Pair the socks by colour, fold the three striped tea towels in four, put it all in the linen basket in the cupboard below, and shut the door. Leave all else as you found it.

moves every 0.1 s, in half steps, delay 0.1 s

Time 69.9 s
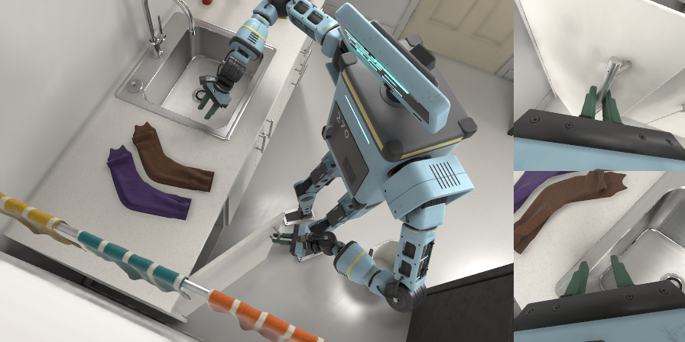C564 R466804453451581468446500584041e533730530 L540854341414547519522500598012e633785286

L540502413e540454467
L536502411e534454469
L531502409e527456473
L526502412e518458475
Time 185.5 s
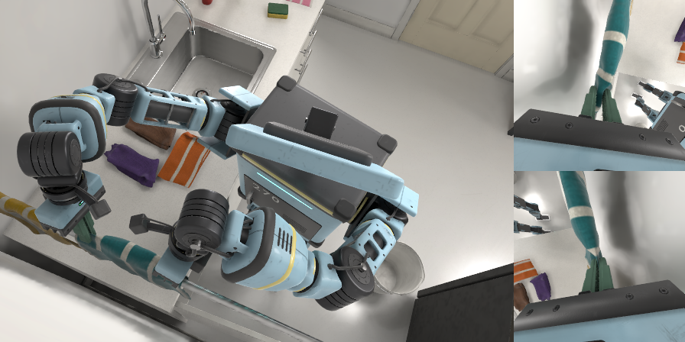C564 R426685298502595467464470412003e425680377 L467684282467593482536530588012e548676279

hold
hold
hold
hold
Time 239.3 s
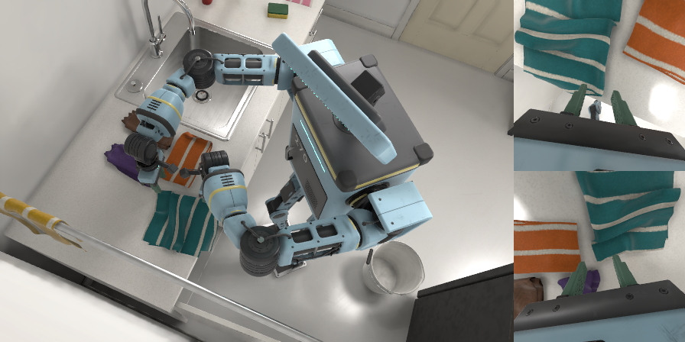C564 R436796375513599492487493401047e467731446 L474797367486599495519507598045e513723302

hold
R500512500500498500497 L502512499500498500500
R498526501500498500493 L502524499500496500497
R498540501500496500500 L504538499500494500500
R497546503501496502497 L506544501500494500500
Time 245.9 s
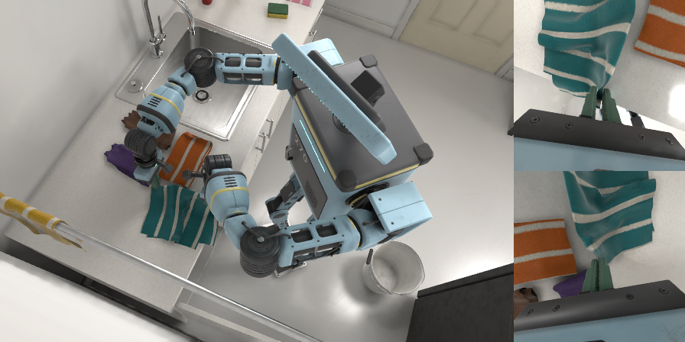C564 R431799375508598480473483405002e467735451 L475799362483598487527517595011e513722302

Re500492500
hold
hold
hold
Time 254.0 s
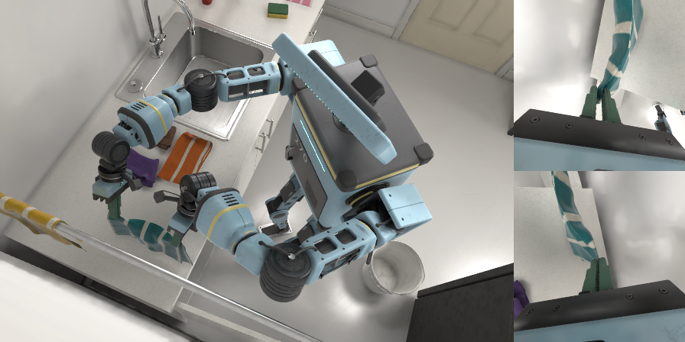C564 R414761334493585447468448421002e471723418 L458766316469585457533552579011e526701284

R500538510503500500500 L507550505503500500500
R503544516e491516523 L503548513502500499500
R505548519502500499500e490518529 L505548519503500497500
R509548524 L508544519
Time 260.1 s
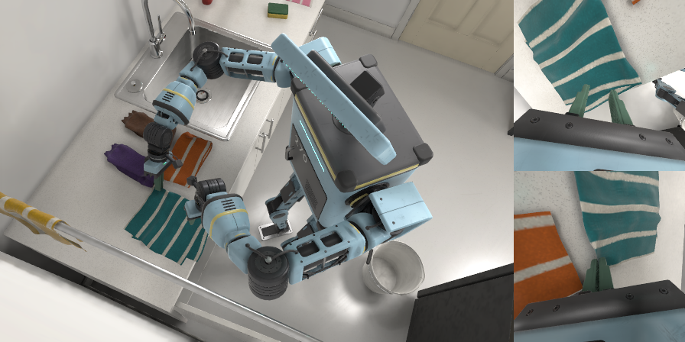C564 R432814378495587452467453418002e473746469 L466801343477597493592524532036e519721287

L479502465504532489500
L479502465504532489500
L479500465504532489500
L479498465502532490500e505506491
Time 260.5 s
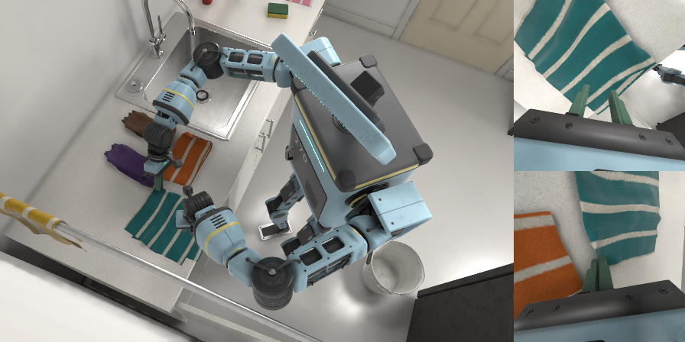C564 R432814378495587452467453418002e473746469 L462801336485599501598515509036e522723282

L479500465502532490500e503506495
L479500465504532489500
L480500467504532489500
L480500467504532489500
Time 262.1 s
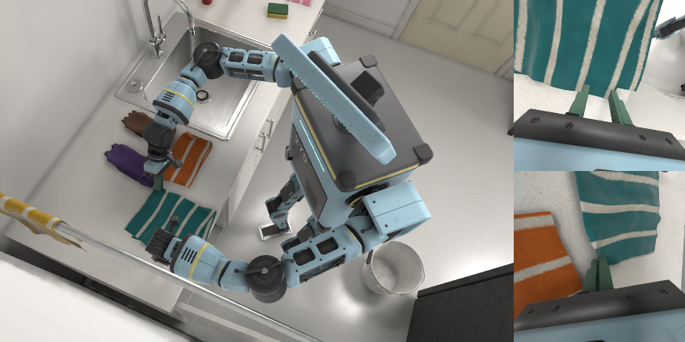C564 R432814378495587452467453418002e473746469 L451810318504599509593500462036e519736288

hold
hold
L500502500
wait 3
L499506498
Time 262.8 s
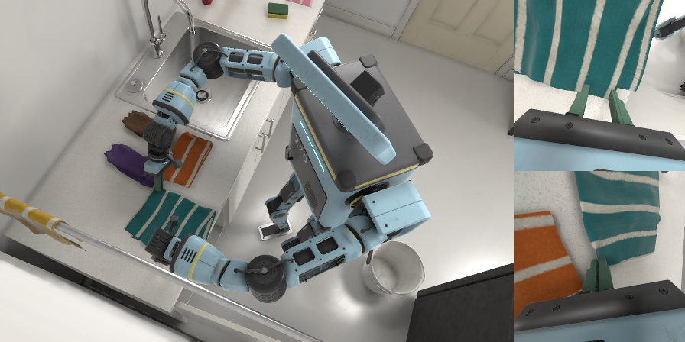C564 R432814378495587452467453418002e473746469 L451811318504599509593500462036e519736288

L499514498e498502504
L499518498e498504504
L497516497e500506503
Re499492498 L499518496e501510504
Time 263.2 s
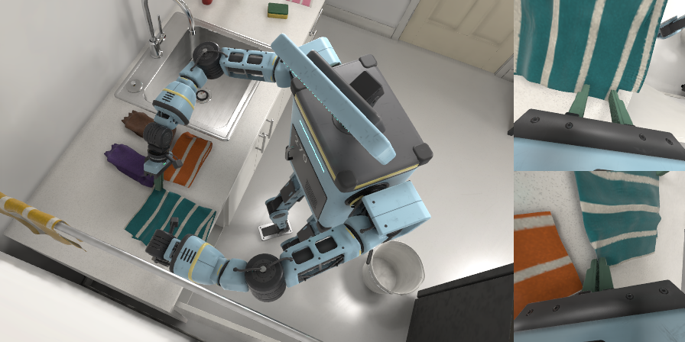C564 R432814378495587452467453418002e473746469 L451814317504599509592500462036e519737289

L500516497
L500512497
R500504500 L500512497500500500500
hold
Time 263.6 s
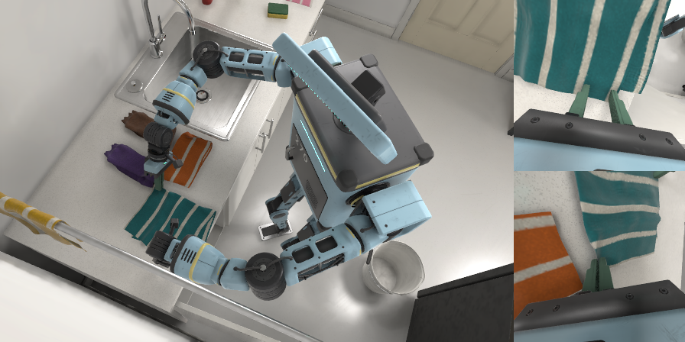C564 R432814378495587452467453418002e473745468 L450815317503600509592500462036e519738289

hold
L502512499500500500493
hold
hold
hold
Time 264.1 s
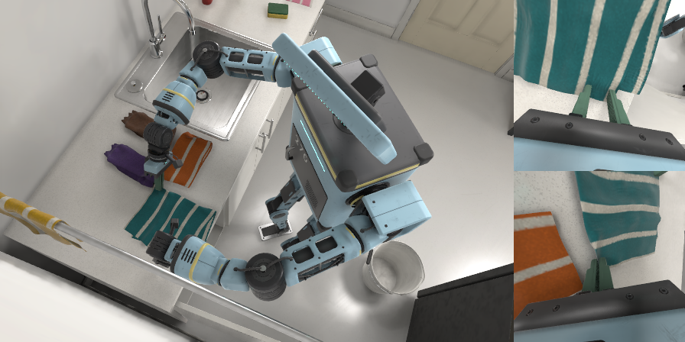C564 R432814378495587452467453418002e473745468 L450815317503600509592500462030e519738289

L499512498500500500493
hold
L502510499500500500493
hold
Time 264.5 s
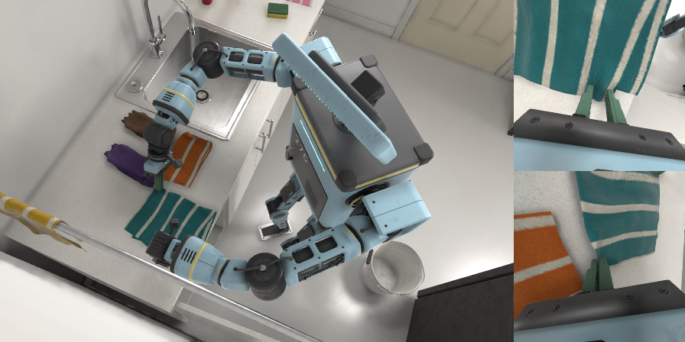C564 R432814378495587452467453418002e473745468 L450815317503600509592500462018e519738289

L502510499502500499494
hold
L500510500500500500496
hold
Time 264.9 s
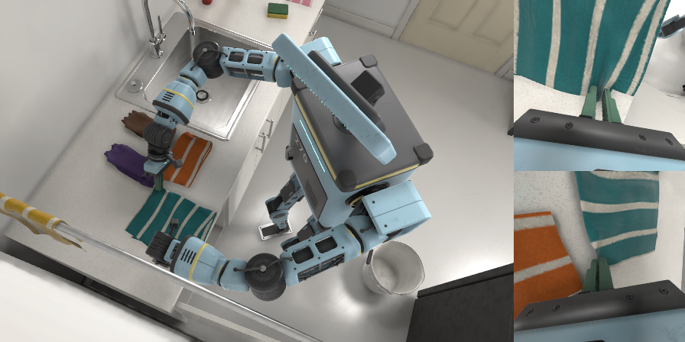C564 R432814378495587452467453418002e473745468 L450815317503599510592501462006e519738289

L502510499500500500495
hold
hold
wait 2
L504502502
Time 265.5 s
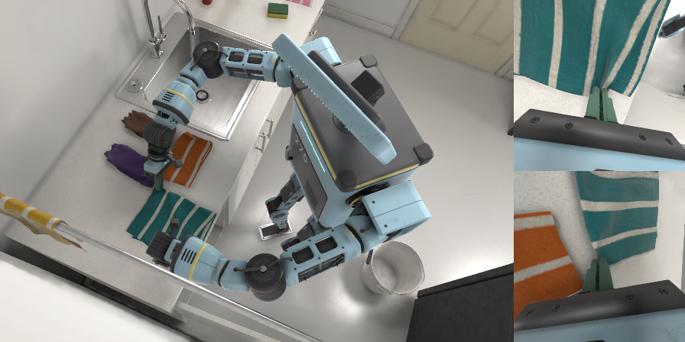C564 R432814378495587452467453418002e473745468 L450815317503600509592501462002e519738289

L508492504
L509480505
L510470510
L512468511
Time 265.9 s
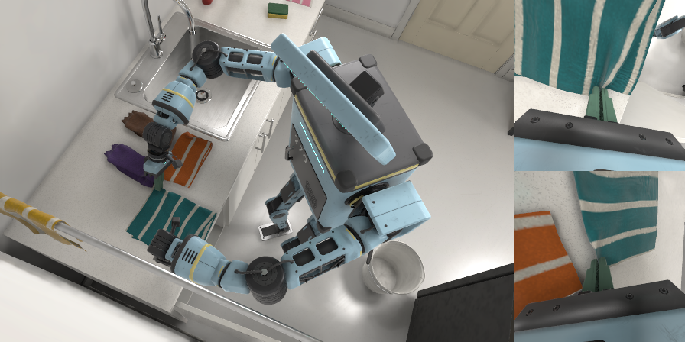C564 R431813378494587452467453418002e473745468 L452811318503600509592501462002e520735286

L512468508
L512466508
L512470508
L508478506e502480496
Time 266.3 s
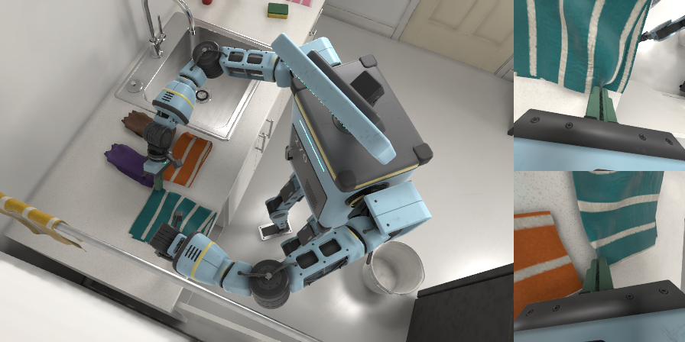C564 R431813378494587452467453418002e473745468 L455804320503600509592501462002e521731283

L507484505
hold
hold
hold
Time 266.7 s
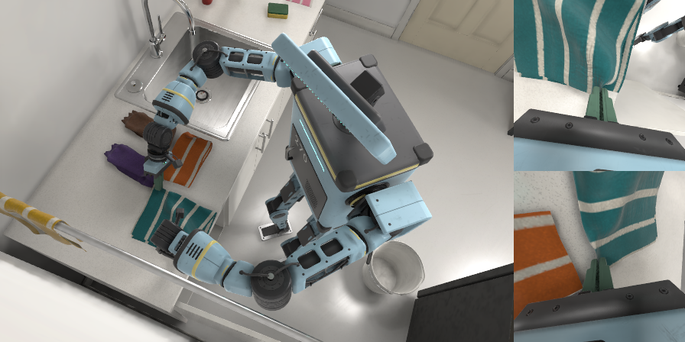C564 R431814378495587452467453418002e473745468 L455801321503600509592501462002e521729283

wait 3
L502506506
L505512512
L507520515
L506526513
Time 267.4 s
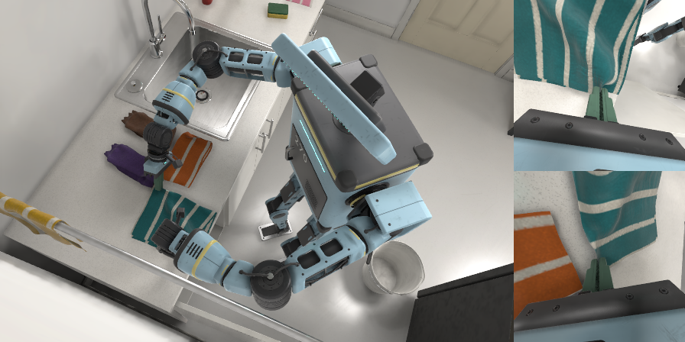C564 R431814378495587452467453418002e473745468 L456803323503600509592501462002e521730283

L505528509
L504528502
L504528492
L503528487
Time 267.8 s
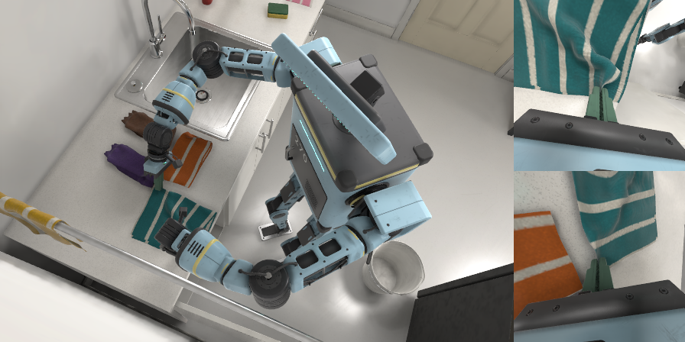C564 R431814378495587452467453418002e473745468 L457809324503599509592501462002e521733284

L503524487
L502516490500500500510
L505506493500500500507
L507500496500500500506
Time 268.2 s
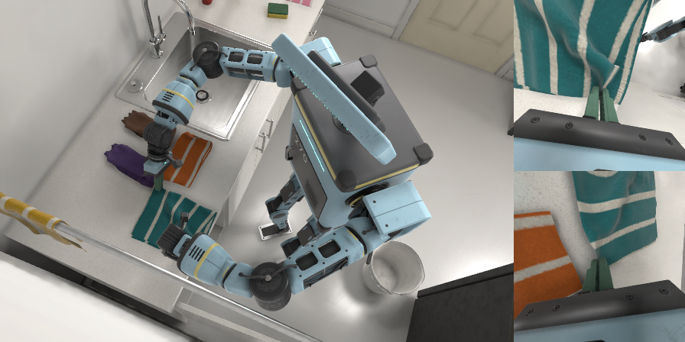C564 R431814378495587452467453418002e473745468 L458813322503599509592501462012e522735283

L507498496
L507498496500500500512
L507498496
L507496496500500500507
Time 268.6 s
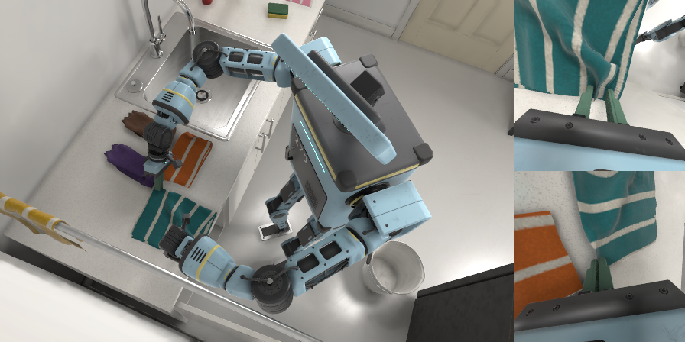C564 R431814378495587452467453418002e473745468 L459813321503599510592501462026e523735281

L504484502
L501468507499500498507e497476500
L499462508e498472501
L502466509e500478500
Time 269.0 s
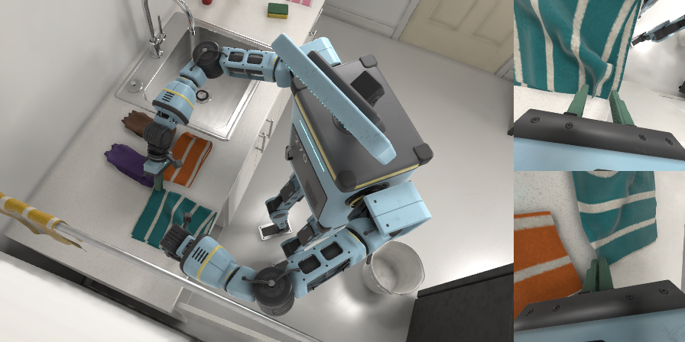C564 R432814378495587452467453418002e473745468 L460808321504600509592500462040e523731280

L499478506
hold
hold
L500500500
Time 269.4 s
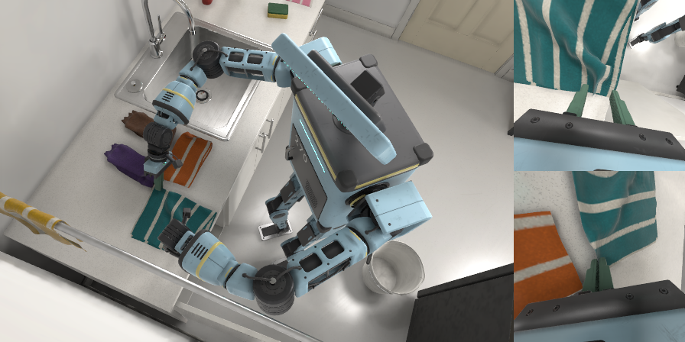C564 R432814378495587452467453418002e473745468 L460805322504600509592500462040e523729280

R500500500500500500510 L500498500500500500503
R501500502500500500507 L496496501
R501500504500500500512 L493496504500500500505
R501500504 L489494506
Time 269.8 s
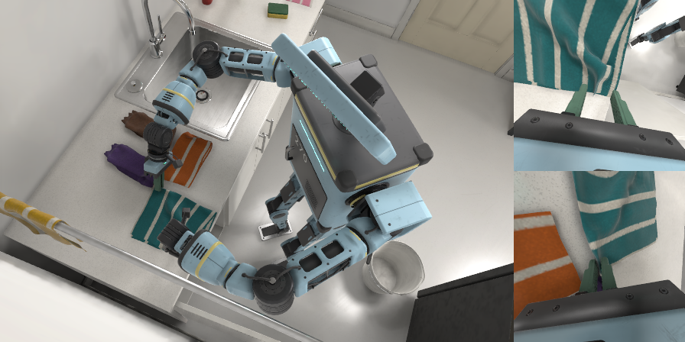C564 R432814378495587452467453418016e473745469 L459804323504600509592500462046e522729281

R501500504500500500509 L489494506
R501500504 L488494505
R502496506500500500506 L488494505501500502506
R505474506 L485494507
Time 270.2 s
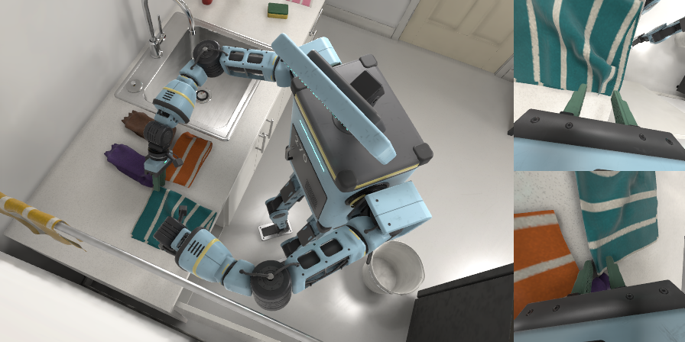C564 R432813380495587452467453418032e473745470 L457802324504600509592500462052e521729283

R505450509500500500509 L481492508500500500504
R505442512500504497500 L479492509
R505448509502508496500 L476494509
R504468505502518493500 L481496508
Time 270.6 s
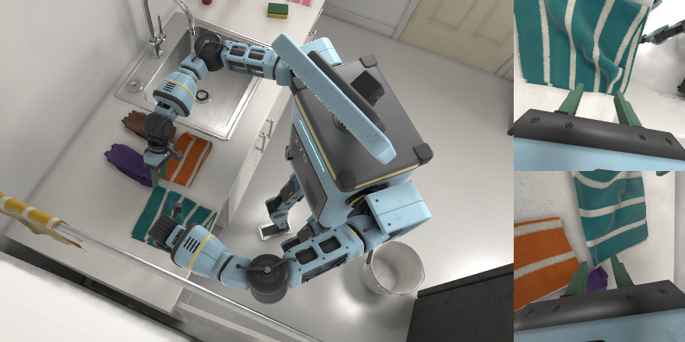C564 R433802382494588452464454419041e474740474 L452801326504599509592500462056e518730288

R503488500501528489500 L485498507498498501500
R505498496503532487500 L489502506
R506496492503532487500e495486491 L491502505
R509496492503534487500 L492500506
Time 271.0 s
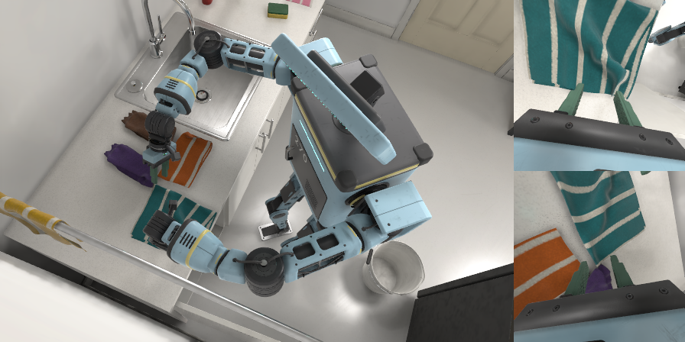C564 R434800381491589456442459429041e473738473 L450801327503600509593500462056e517730292

R511496491503534487500 L494500505500498500503
R512500490503532487500 L495502507
R514498489503532487500 L495500507
R517498486503532487500 L495500507498498501500
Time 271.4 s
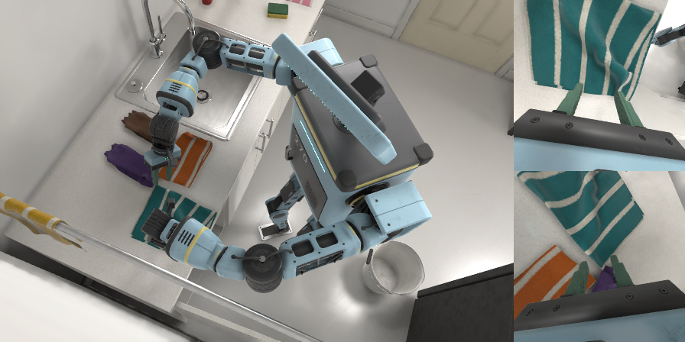C564 R437800379488591460423466446041e472737471 L448801329503600509593500463059e516730294

R517498486503532487503 L495500507
R519500485503534487500 L497500505
R519500485503534487500 L498500507
R519500485503532487500 L498500507497498500500
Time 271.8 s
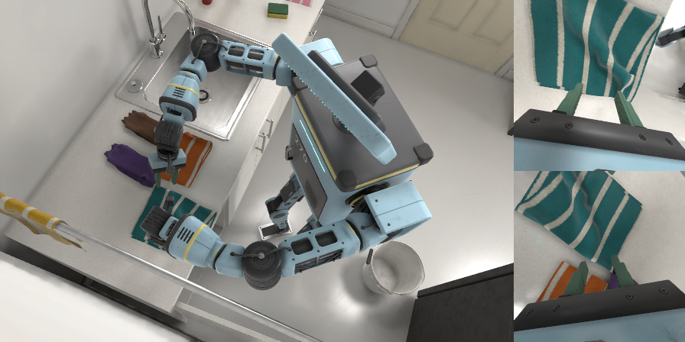C564 R440799376487593465409475467044e471737467 L448801330503600508593500464059e516731295

R519498485503532487500e492492478 L497500505
R519500482503532487500 L495500507
R520500481503532487500 L497502505500500500503
R520500481501532486500 L497502505
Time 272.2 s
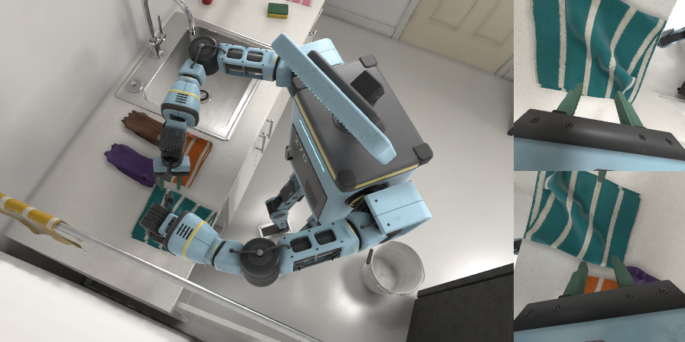C564 R445799372488595471402484490044e469736462 L447801331503600507594500465060e515731297

R519500482501534486500 L495502507498498501500
R517502483503532487500 L495502507
R517502483503532487503 L494500505
R516500482503532487500 L493500504
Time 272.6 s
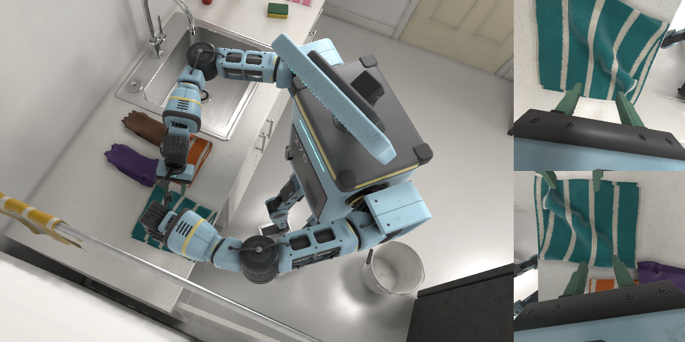C564 R449799368490596475401493515047e468736457 L446801333502600506594500466062e514731299

R514504483503532487500 L491504505500498500500
R513520481502524490500 L488520505
R512540483502514493500e500514474 L487534506
R507548484 L488542505
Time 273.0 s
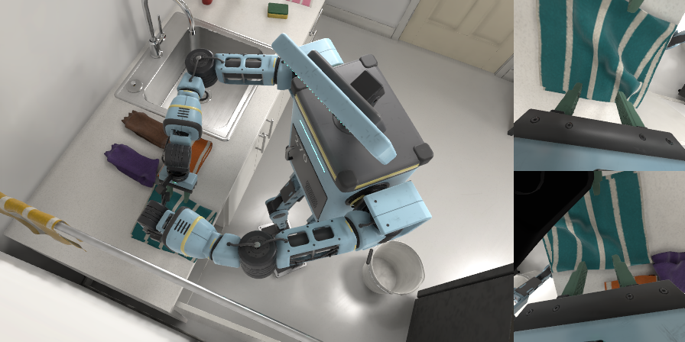C564 R452804364493597479405500533047e468739451 L443805334502600506594500467062e513735304

R504546489 L493540504
R502538496 L497532503
R502526499 L497520500
R499518498 L499516498
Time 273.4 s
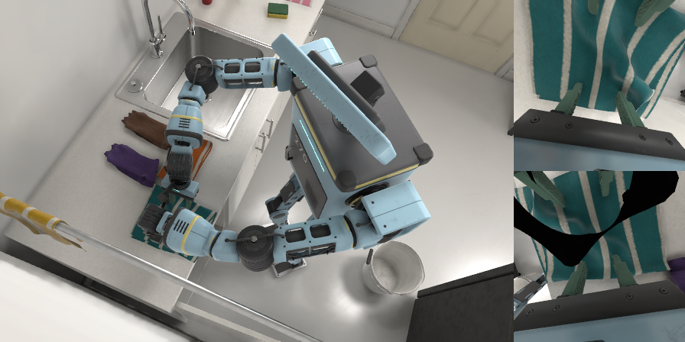C564 R452812363493597479406500533047e468743449 L442812334502600506594500467062e513739308

R499518498 L500518500
R500520500 L500518500
R500520500 L500516500
hold
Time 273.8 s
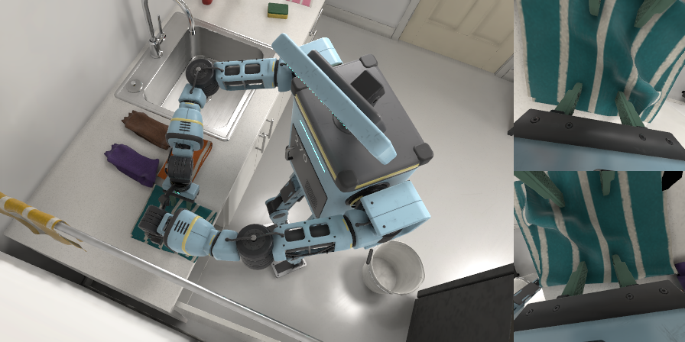C564 R452816362493597478405500533046e469745448 L442815334502600506594500467062e513741309

R500506500500502500497 L500512500
hold
R498506501
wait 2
R498506501500500500496 L500512500500500500490
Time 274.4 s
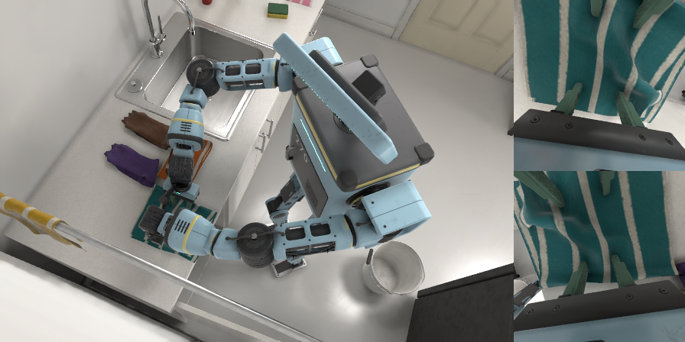C564 R452816362492597478406500533044e469745448 L442815334502600506594500467062e513741310

L500512500500500500490
hold
hold
R498506501503500500493 L500512500502500499493
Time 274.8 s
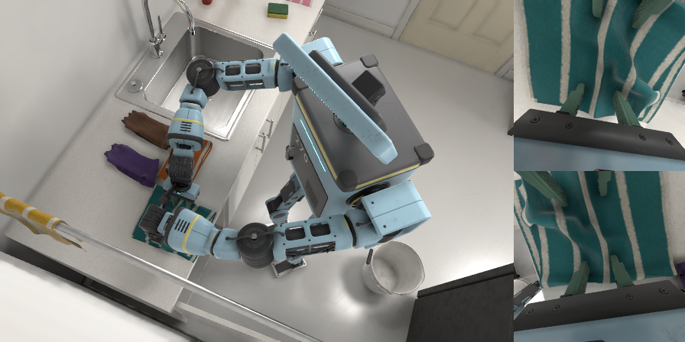C564 R452816362492597478406500533040e469745448 L442815334502600505594500467052e513741310

hold
R498506501500500500500
hold
R498506501500500500494 L502512499500500500490
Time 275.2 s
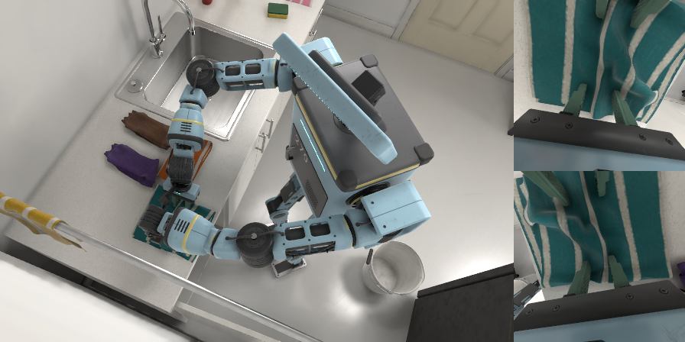C564 R452816362492597478406500533034e469745448 L442815334502600506594500467046e513741310

L502510499500500500490
hold
hold
R497506503502500499493 L500510500502500499493
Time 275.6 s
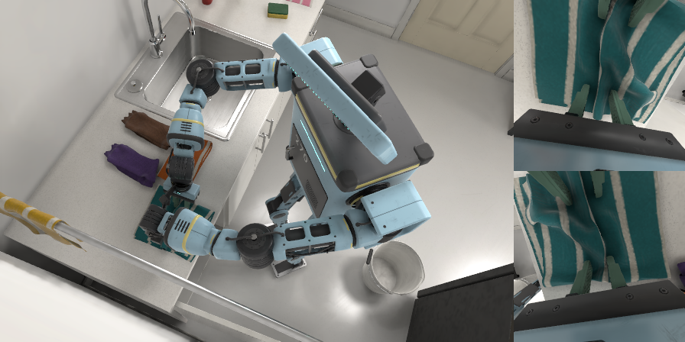C564 R452816362492597478406500533028e469745448 L442815334502600505594500467037e513741309

hold
R497506500
hold
R498506501500500500494 L502510499500500500490
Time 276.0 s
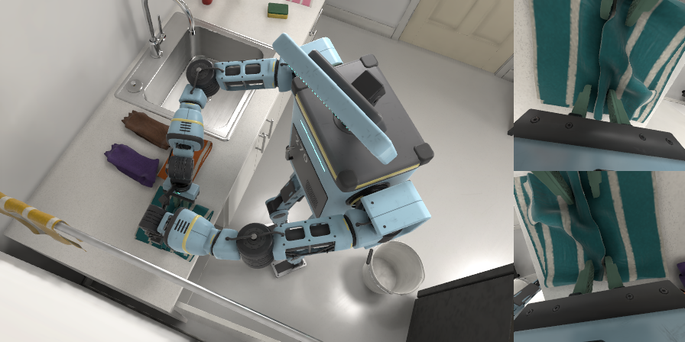C564 R452816362493597479406500533022e469745448 L442815334502600506594500467030e513741310

L502510499500500500490
hold
hold
R498506501501500502493 L499510498502500499493
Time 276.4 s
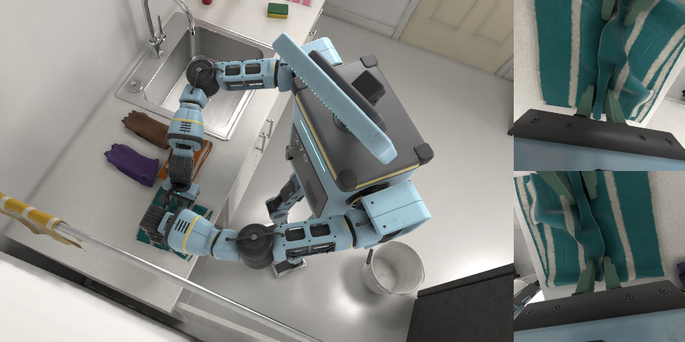C564 R452816362492597478406500533017e469745448 L442815334502600505594500467021e513741309

hold
hold
hold
R500506500502500499496 L502510499500500500492
hold
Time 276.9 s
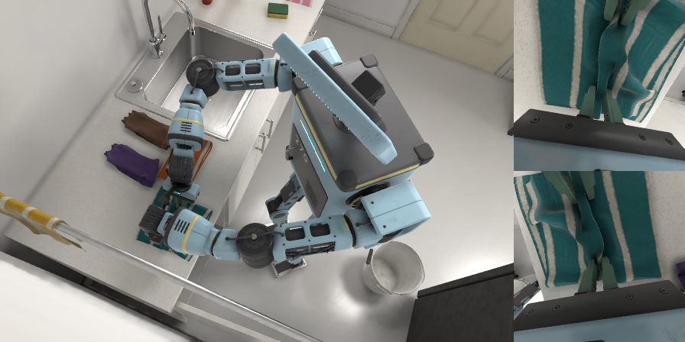C564 R452816362492597479406499533007e469745448 L442815334502600506594500466013e513741309

hold
hold
L500510500502500499494
hold
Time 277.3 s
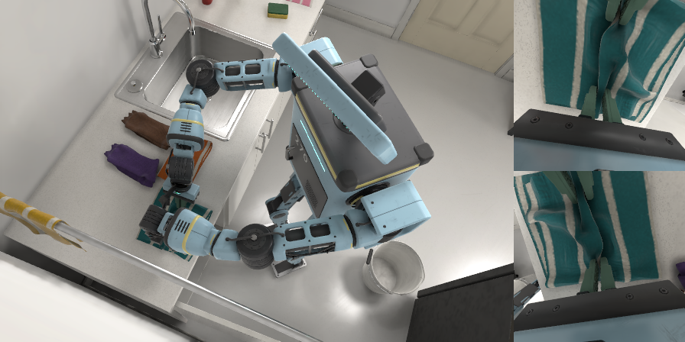C564 R452816362492597479406499533007e469745448 L442815334502600506594500467012e513741309

hold
L500510500500500500500
Le499496498
hold
hold
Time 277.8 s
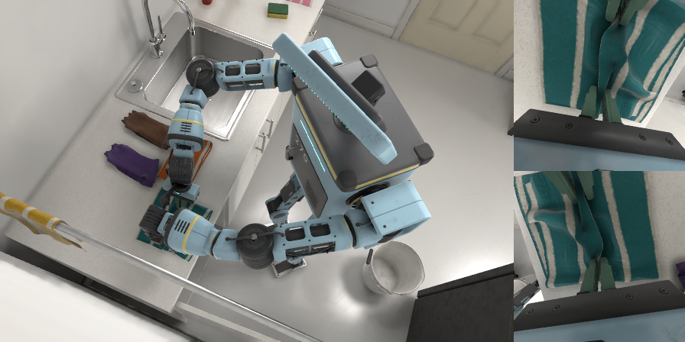C564 R452816362492597479406499533007e469745448 L442815334502600506594500467012e512740309

hold
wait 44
R498500501 L500506500
R498496501 L500502500
R500490500 L500494500
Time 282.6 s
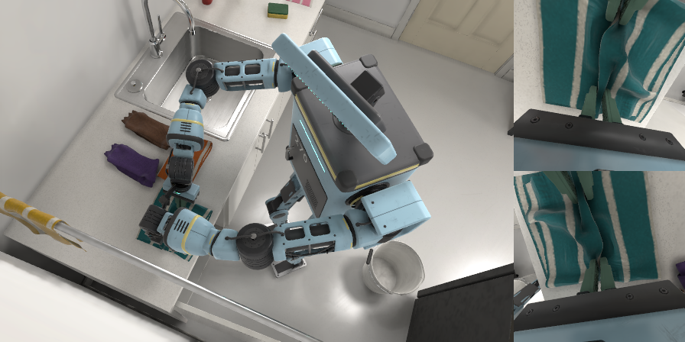C564 R452815362492597479406499533006e468745448 L442815334502600506594500467011e512740309

R501484502 L502486499
R501482502 L502482499
R500482500499500498495 L502484499
R500484500e498486501 L500486500
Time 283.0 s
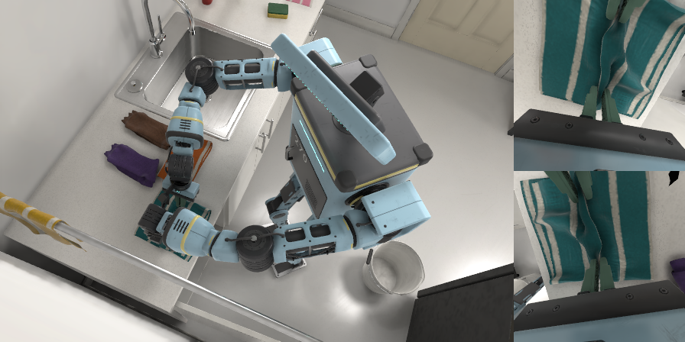C564 R452811362492597479406500533004e468743449 L442811334502600506594500467010e512738307

R500486500 L500486500
R502488499 L501488502
R503494500 L502492499
R500498500
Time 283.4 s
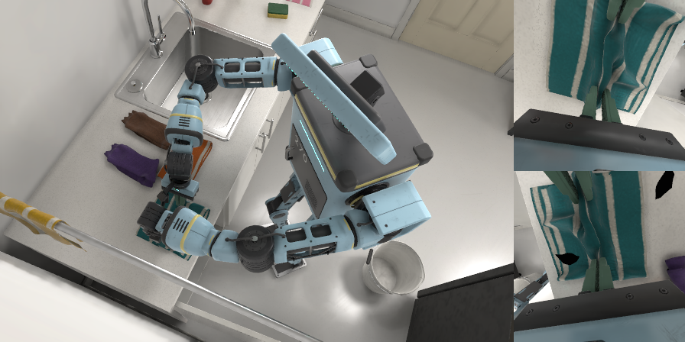C564 R452808362492597479406500533003e468741449 L442808334502600506594500467010e513736306

R498500501
hold
hold
L501502502
hold
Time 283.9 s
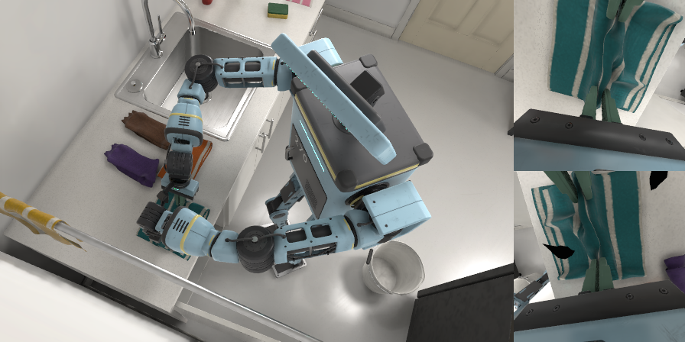C564 R452808363492597479406500533003e468741449 L442808334502600506594500467010e513736306

hold
R502504499
hold
hold
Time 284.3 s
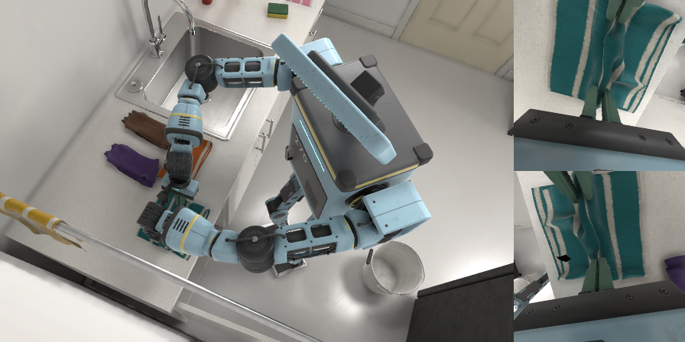C564 R452808362492597479406500533003e468741449 L442808334502600506594500467010e513736306

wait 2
R501490502 L500490500
R501478502 L500478500
R501464502 L500464500
R503458500 L503458500
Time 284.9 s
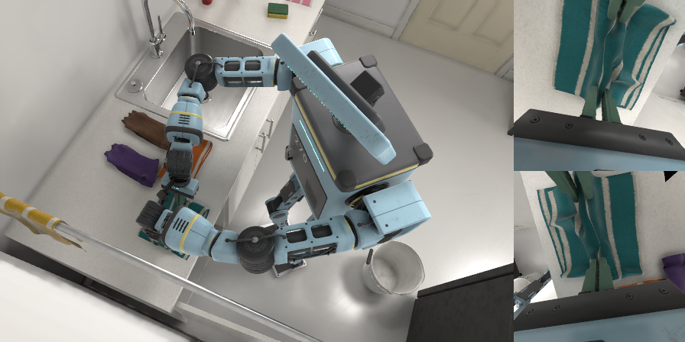C564 R452804363492597478406500533003e468739450 L442803334502600506594500467010e513733305

R503454500 L503454500
R502454499 L503456500
R502454499 L501454502
R503454500 L501454502e502468496
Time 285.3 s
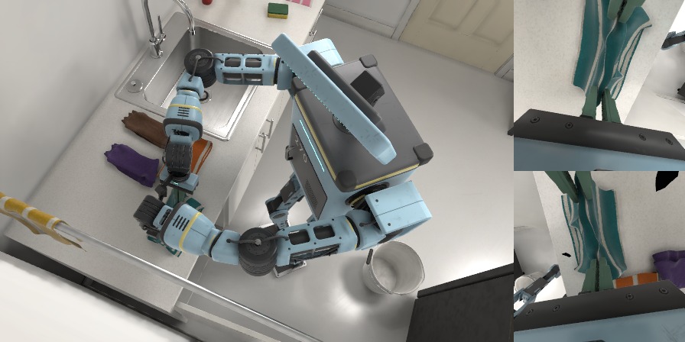C564 R453794362492597479406500534003e467734450 L443793334502600506594500467010e513728303

R503452500 L502454499
R503454500e500470500 L503454500
R502454499 L503454500
R502454499 L500454500
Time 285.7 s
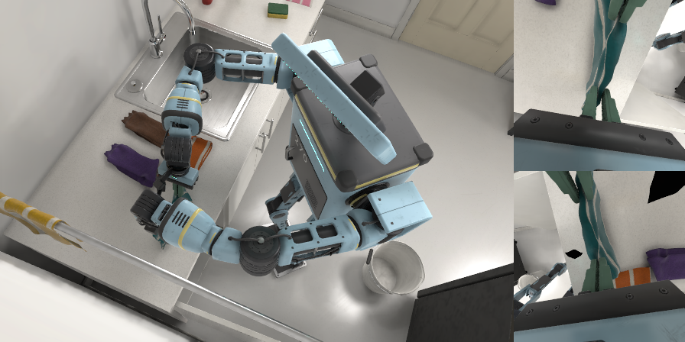C564 R453783362492597478406500534003e467728450 L443783334502600506594501467010e514721302

R503466500 L500468500
R500476500 L500478500
R500488500 L500488500
hold
